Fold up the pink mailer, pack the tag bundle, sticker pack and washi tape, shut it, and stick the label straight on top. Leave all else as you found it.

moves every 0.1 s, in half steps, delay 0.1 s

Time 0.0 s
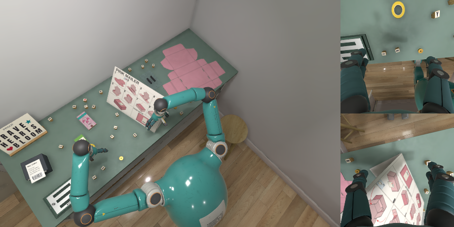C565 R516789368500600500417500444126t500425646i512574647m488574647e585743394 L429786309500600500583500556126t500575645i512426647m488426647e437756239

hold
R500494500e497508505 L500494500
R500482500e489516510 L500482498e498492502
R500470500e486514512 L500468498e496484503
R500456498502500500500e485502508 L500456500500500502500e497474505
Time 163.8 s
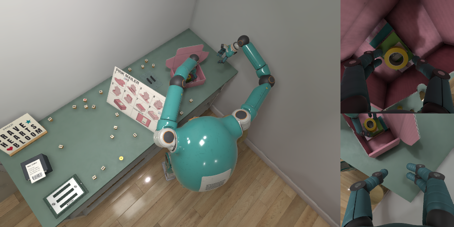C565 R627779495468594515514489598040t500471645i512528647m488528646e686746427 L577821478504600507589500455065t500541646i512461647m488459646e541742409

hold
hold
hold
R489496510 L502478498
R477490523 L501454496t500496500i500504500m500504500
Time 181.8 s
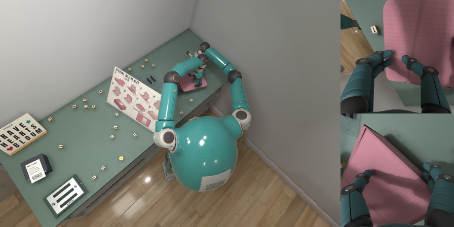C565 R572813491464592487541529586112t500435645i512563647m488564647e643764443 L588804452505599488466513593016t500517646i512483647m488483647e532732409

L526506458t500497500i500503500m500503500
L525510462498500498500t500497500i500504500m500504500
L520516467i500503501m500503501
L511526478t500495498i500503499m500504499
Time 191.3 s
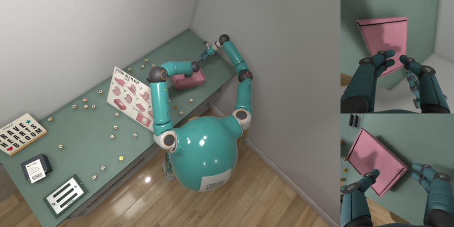C565 R598797504453588496542527587069t500453646i512538647m488538647e660758441 L564785467501585553482448584013t500516646i512485647m488486647e508706395

R533498506506500501500t500508500i500495500m500495500 L410436490511514494500
R515500504t500511500i500495500m500495500 L410440492511514494500
Rt500512500i500496500m500496500 L408440493511514494500
Rt500503499i500496499m500496499 L408442491511514494500e415510429
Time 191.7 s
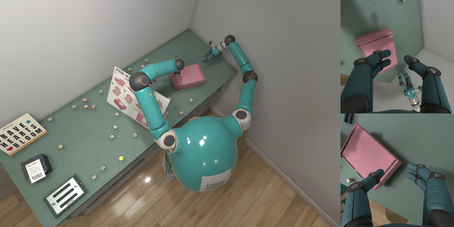C565 R606796506452588500542523588048t500464646i512529647m488529647e666757439 L544770465511579560488441580028t500523646i512478647m488478647e485702381

Rt500512496i500488497m500488497 L408444491511514494500
Rt500504499i500498499m500498499 L406446491513514494500
Rt500514497i500492498m500492498 L404450491513516494500
Rt500499502i500505502m500505502 L402450491513516494500
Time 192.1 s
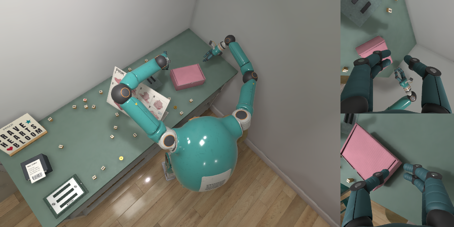C565 R606796506452588500542523588028t500475644i512521645m488520645e666757439 L524757463522572566494434575028t500523646i512478647m488478647e467707365

L402452491513516494500
L400456492515518494500
Ri500502500 L402458493515518494500
Rm500501500 L418468493513516494500
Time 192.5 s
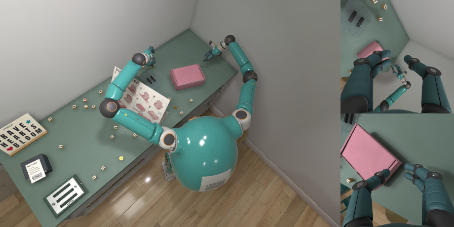C565 R606796506452588500542523588032t500475646i512524647m488524647e666757439 L502746461534564569500426568028t500523646i512478647m488478647e455717351

L441478494512512496500
L469490498506506499500
hold
L502500502500502500500
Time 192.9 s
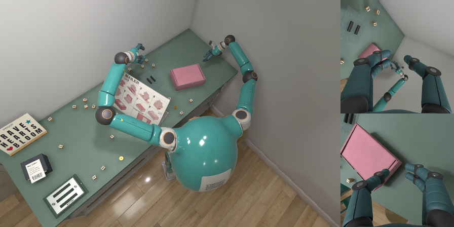C565 R606796506452588500542523588034t500474646i512525646m488525647e666757439 L489741460542557571503421562028t500523646i512478647m488478647e451722346

hold
hold
hold
L500500500 B499502507
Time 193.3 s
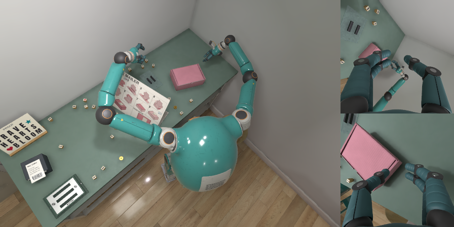C565 R606796506452588500542523588034t500474646i512525646m488525647e666757439 L489741460543557570503421562028t500523646i512478647m488478647e451722346

B497505518
B494508532
B492511544
B490514553
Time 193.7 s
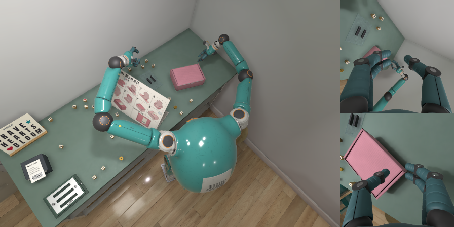C565 R592797505452588496536523590034t500474646i512525646m488525647e658757441 L478741451537557573499421562028t500523646i512478647m488478647e449722338

B488516561
B487518569
B486519573
B486519575
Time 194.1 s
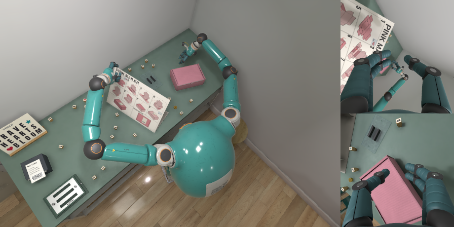C565 R552796495454588487518523596034t500474646i512525646m488525647e631757445 L451741420522557579487421560028t500523646i512478647m488478647e445722305

B486518573
B487518570
B488517565
B489514557
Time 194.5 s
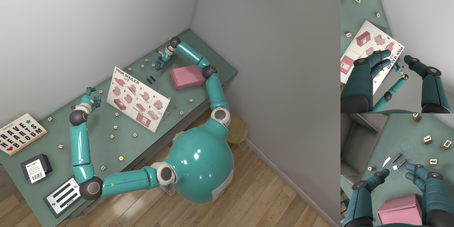C565 R510796475458588477496523597034t500474646i512525646m488525647e597757444 L428741379504557582474421556028t500523646i512478647m488478647e448722266

B491512548
B494509536
B496506524
B498503511
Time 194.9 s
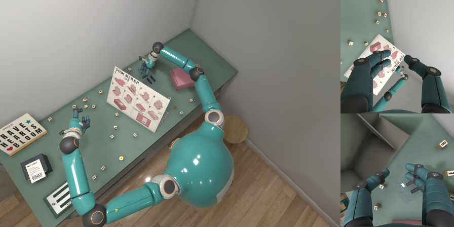C565 R487796458461588472483523596034t500474646i512525646m488525647e576756439 L419741352493557582466421552028t500523646i512478647m488478647e455722240

hold
hold
hold
hold
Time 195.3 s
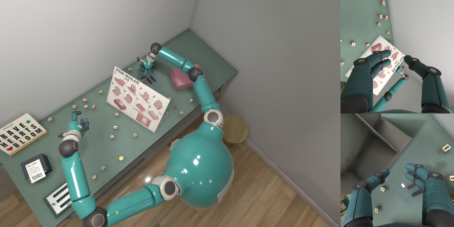C565 R485796457461588471482523596034t500474646i512525646m488525647e573757438 L418741351492557582466421551028t500523646i512478647m488478647e456722237

hold
hold
hold
L487508482500498502500
L472516461503496504500
